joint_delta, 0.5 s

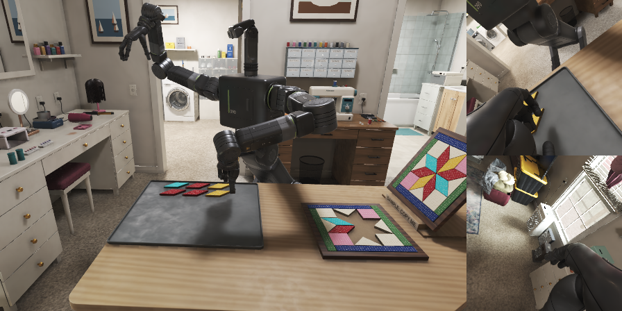R joints 133 69 -68 97 95 -115 29, 343 -394 475, 0 0 -100, 100 0 0, 96, tips 15 -12 123, 21 106 124, 4 106 125, -13 107 122, -28 104 102. L joints 95 52 -106 89 128 -87 -108, 397 253 57, -1 1 -100, 76 65 0, 25, tips 16 -19 106, 16 -75 107, 6 -44 74, -10 -41 66, -21 -39 60. Torso joints 293. Base. Camera 1059 851 514, -69 -63 -35, -67 74 1

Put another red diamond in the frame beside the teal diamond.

R500501500500500501500500 L476316517395525545554501t500501500i500500500m500500500r500500500l501500500 B500500500
